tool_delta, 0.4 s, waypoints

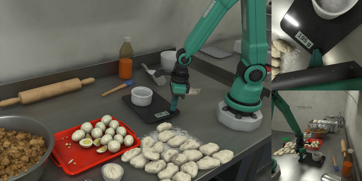R 191 583 950, -5 100 0, 2 0 100, 0. Camera 619, 3 48 88, 100 -7 0

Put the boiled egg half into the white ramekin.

R501500475500500500500
